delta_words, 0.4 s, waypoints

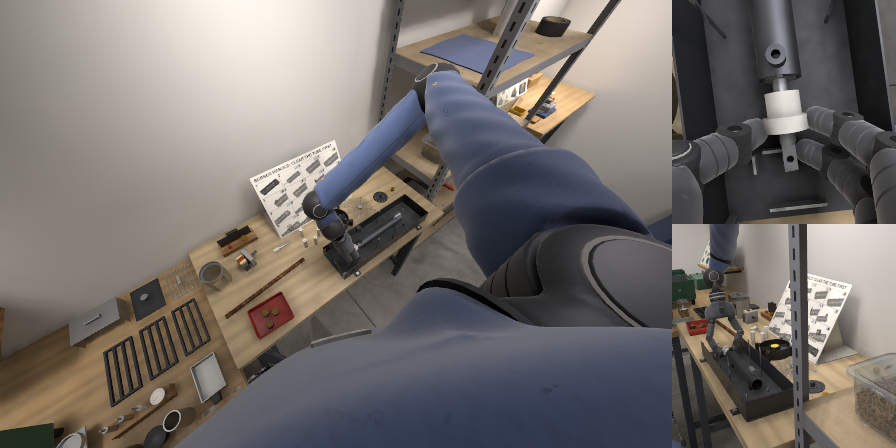R 55 845 452, 26 95 19, 44 6 -90, 26, tips 0 -25 177, 15 26 178, -15 21 177. Base. Head -24 55. Camera 1726, 0 82 57, 100 0 0

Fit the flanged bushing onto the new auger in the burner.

R right 6 away 3 tipaway 0 close 15t500504499i500493498m500498500 B500500500
